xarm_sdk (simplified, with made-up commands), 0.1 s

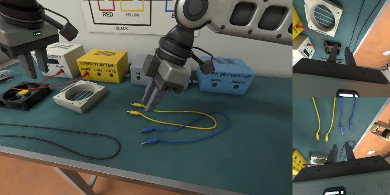R 364 27 105, -12 35 -93, -94 -34 0, 24. L 391 319 168, 6 37 -93, -99 15 0, 24. Base. Head 6 39. Camera 125 9 317, 77 8 -63, 10 -99 0
right.set_servo_cartesian([363.7, 26.5, 105.4, -179.9, 21.6, -70.2])
right.set_gripper_position(188)
left.set_servo_cartesian([391.5, 319.3, 168.0, 180.0, 21.8, -98.9])
left.set_gripper_position(182)
base.move(0.0, 0.0, 0.0)
head.move(5.8, 39.1)

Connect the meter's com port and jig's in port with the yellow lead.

right.set_servo_cartesian([359.1, 23.1, 93.4, -179.9, 21.6, -69.8])
left.set_servo_cartesian([391.4, 319.3, 168.2, 180.0, 21.9, -98.9])
base.move(-0.1, 0.0, 0.0)
